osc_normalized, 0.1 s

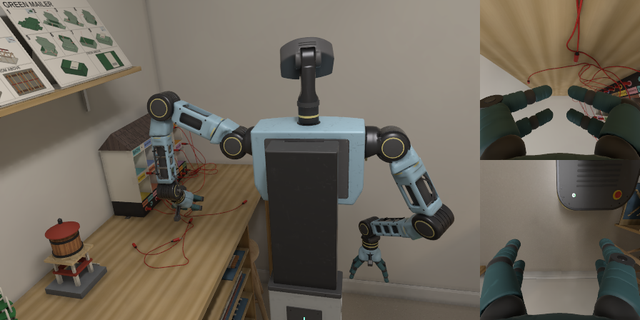R 264 -199 657, 0 0 -100, 0 100 0, 112, tips 19 -66 131, 19 66 131, -19 66 131, -19 -66 131. L 217 503 949, 74 -1 -68, 1 100 0, 18, tips 19 17 109, 19 -17 109, -19 -17 109, -19 17 109. Base. Camera -1065 -129 1681, 89 28 -36, 27 -96 -8

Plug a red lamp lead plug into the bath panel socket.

[0.000, 0.000, 0.000, 0.000, 0.000, 0.000, -1.00, 0.000, 0.000, 0.000, 0.000, 0.000, 0.000, 0.000, 0.000, 0.000, 0.000, 0.000, 0.000, -0.061, 0.005, -0.013, 0.002, 0.007, -0.098, 0.67, 0.000, 0.000, 0.000, 0.000, 0.000, 0.000, 0.000, 0.000, 0.000, 0.000, 0.000, 0.000, 0.000, 0.000, 0.000]
